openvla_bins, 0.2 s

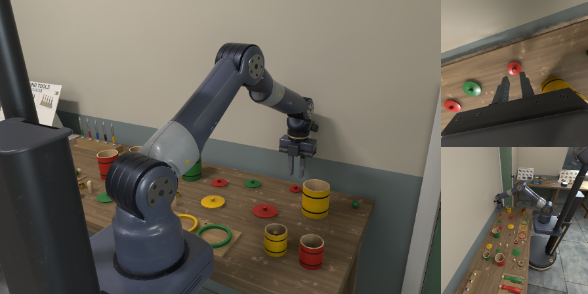R 251 85 1231, 3 92 39, 86 17 -48, 24. Base. Camera 1432, -4 -92 -38

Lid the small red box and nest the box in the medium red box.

128 133 130 128 128 128 57 128 128 128
